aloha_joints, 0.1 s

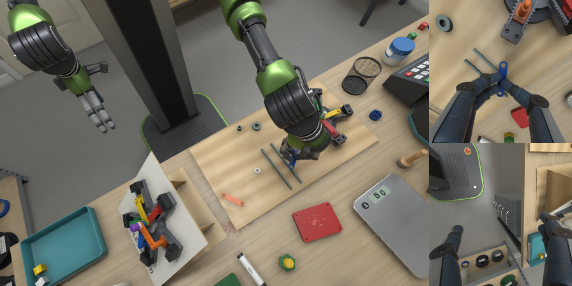R joints 0 -43 129 0 -109 0, 191 -221 160, 29 0 -96, 96 0 29, 126, tips 0 -75 146, 12 74 147, -12 74 147. L joints -10 12 70 -33 -60 -119, 562 183 82, -5 -1 -100, 77 63 -4, 0, tips 0 9 145, 12 -7 147, -12 -7 147. Torso joints 764. Base. Camera 685 -86 697, -40 15 -90, 50 86 -8
[-0.181, 0.201, 1.220, -0.579, -1.054, -2.083, 0.00, 0.000, 0.009, 0.145, 0.012, -0.007, 0.147, -0.012, -0.007, 0.147, 0.001, -0.745, 2.247, 0.001, -1.901, 0.000, 1.00, 0.000, -0.075, 0.146, 0.012, 0.074, 0.147, -0.012, 0.074, 0.147, 0.764, 0.000, 0.000, 0.000]

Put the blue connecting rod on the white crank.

[-0.189, 0.244, 1.172, -0.677, -1.286, -1.740, 0.00, 0.000, 0.003, 0.143, 0.012, -0.001, 0.145, -0.012, -0.001, 0.145, 0.001, -0.745, 2.247, 0.001, -1.901, 0.000, 1.00, 0.000, -0.075, 0.146, 0.012, 0.074, 0.147, -0.012, 0.074, 0.147, 0.764, 0.000, 0.000, 0.000]
